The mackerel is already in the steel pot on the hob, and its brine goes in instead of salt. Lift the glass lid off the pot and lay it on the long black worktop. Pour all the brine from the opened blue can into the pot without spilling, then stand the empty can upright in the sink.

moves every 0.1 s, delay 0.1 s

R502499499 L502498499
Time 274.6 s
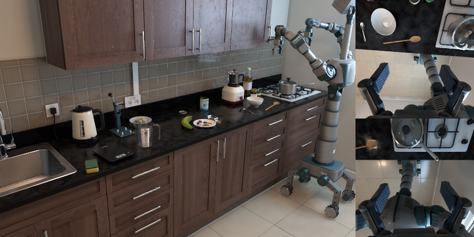C520 R800584981501600500574500568096e877551984 L721597941500600501574500568096e735562865

B499501497
B497503489
L501499499 B493506478
B490509467
B487512458
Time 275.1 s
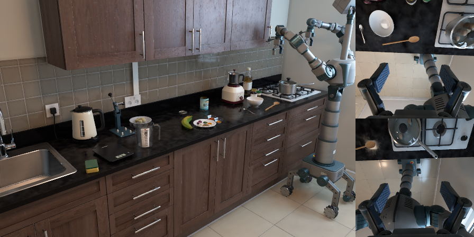C520 R806584980501600500578500563096e883551978 L724597946500600500578500563096e734562868

B484515449
R499498497 B481517440
B480519433
B479521428
B477522425
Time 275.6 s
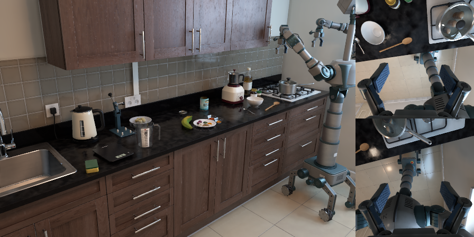C520 R826584972500600500590500543096e900551952 L739597958500600500590500543096e729562880

L499499498 B477522423
B477522422
B477522423
B477522426
B479521430
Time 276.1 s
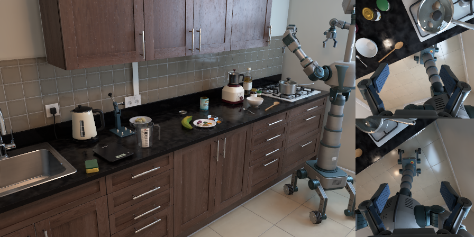C520 R847584956500600500599500515096e912551916 L759597967500600500599500515096e729562896

B481518436
B483516443
B485514451
B488511461
B491507472
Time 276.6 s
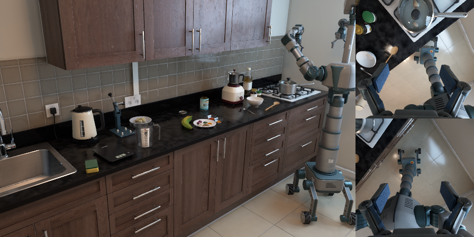C520 R858584941500600500600500495096e914551889 L774597970500600501600500495096e730562907

B495505482
hold
hold
hold
hold
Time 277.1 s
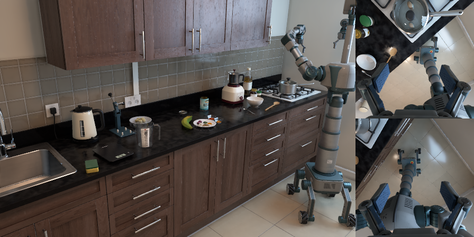C520 R860584939500600499600499491096e914551885 L777597971500600500600500491096e731562909

hold
hold
hold
hold
R501499499
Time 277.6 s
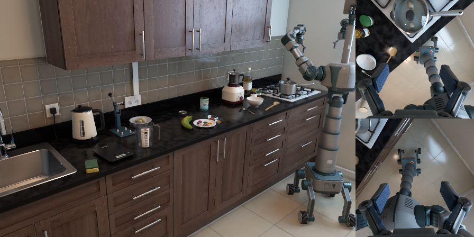C520 R860584939500600500600499492096e914551885 L777597971501600501600500491096e731562908

hold
L501499498500500500474
L500503500
L499510504
L499520509
L499529513
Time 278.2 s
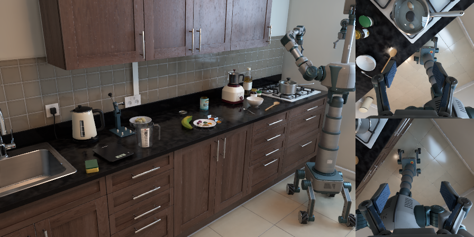C520 R860584939500600500600500492096e914551885 L777602973501600500600500491070e730564910

L498537517e495521519
L497542519
L496544519e496525521
L497543519e498527521
L497542520
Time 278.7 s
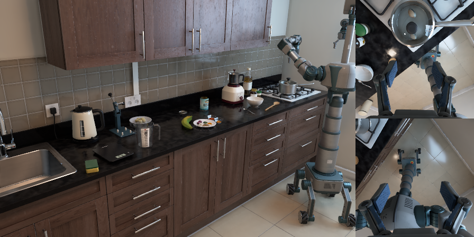C520 R860584939500600500600500491096e914551885 L775625984500600500600500491070e727577920

L497541520500499501500
L497537519
L498531517501500500500
L499521512
L499512507
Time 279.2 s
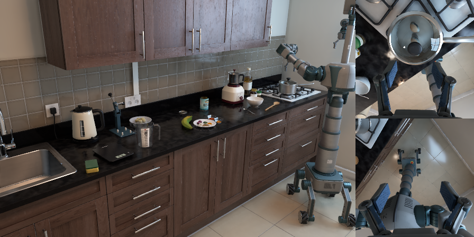C520 R860584939501600500600499492096e914551885 L773644995500600499600500492070e729587928

L500504502
L501500499
hold
hold
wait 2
L501497498
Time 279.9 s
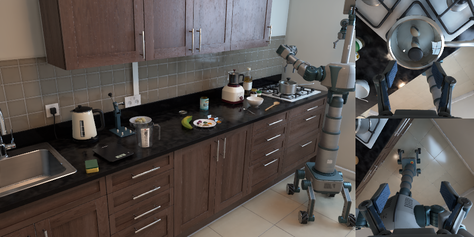C520 R860584939500600500600499492096e914551885 L773646996500600500600500492070e729588929

L501496497
hold
hold
L501502499500500500496
L501508499
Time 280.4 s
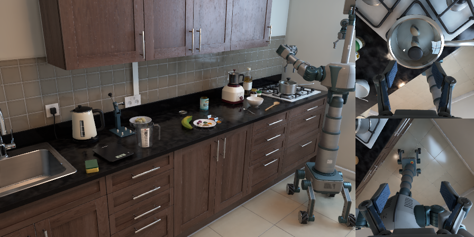C520 R860584939500600500600499492096e914551885 L773646996500600500600500492070e729588928

L501516498
L501522498
L501525498
L501524498
L500518498
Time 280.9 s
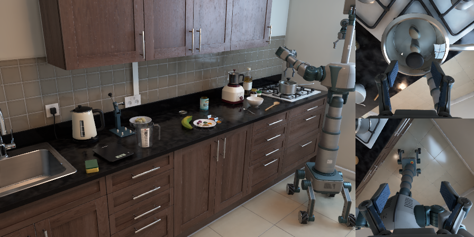C520 R860584939500600500600499492096e914551885 L773658995500600500600500492066e728593930

L501510498
L501504498
L501500498500500501500
hold
hold
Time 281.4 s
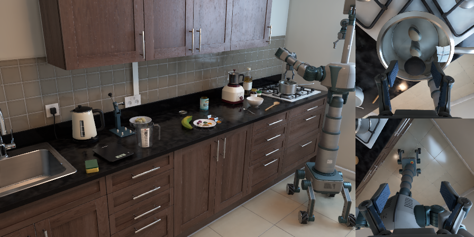C520 R860584939500600500600499492096e914551885 L773662995499600500600501492066e728594931

L500498499500500500460
L500498499500500500460
L501498499500500500460
L501498499500500500460
L501498498501500500490
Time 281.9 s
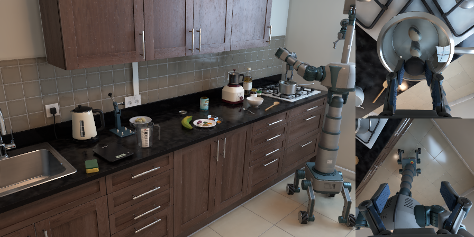C520 R860584939500600500600499492096e914551885 L773662995499600500600500492040e728594931

L501498498501500500490
L500498499500500500490
hold
L501498498
hold
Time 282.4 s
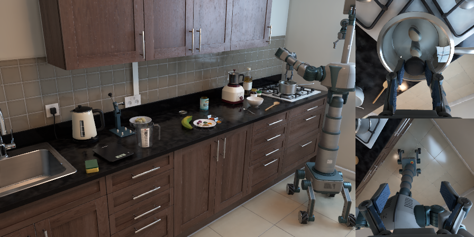C520 R860584939500600500600499492096e914551885 L773662995500600500600500492040e727594931

hold
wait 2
R500497498e504504510 L501496499
R500491498e511510524 L501491499e497507504
R502484498e514511533 L501483499e493509505
R502478498e511508534 L500477499e494503504
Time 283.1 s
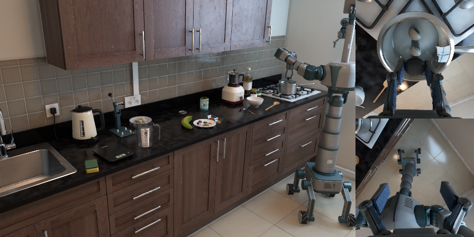C520 R860580939501600500600499492096e918554893 L773658995499600500600501492040e726596931

R501473498e505504532 L501470498e497497503
R501473498e500500526 L501470497e499494503
R501477497e499494517 L500475498e500493503
R501481497e499487509 L500480498e501492503
R501481498e499483504 L501479498e502491503
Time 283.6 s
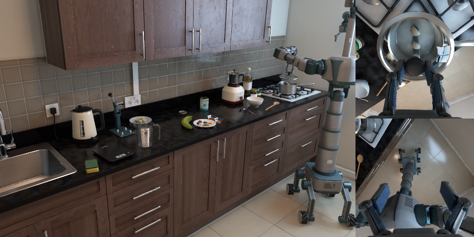C520 R860567939501600500600499491096e920551903 L773645995500600500600500492040e723592932

R501479498e498481502 L501477498e502492503
R501480498e498482502 L501479498e502493504
R501482498e499483503 L501481498e502494504
R501487498e502484503 L501485498e502496504
R501493498 Le502502503
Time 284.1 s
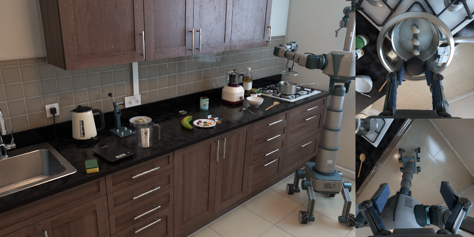C520 R860558939501600500600499492096e920541903 L773635995500600500600500492040e723588933

hold
hold
hold
R501498498
hold
B496504500
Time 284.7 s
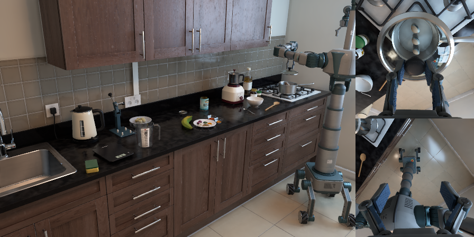C520 R860558939501600500600499492096e920541903 L773635995500600500600500492040e723589933

B489511500
B481520499
B474528499
B468534499
B462540499
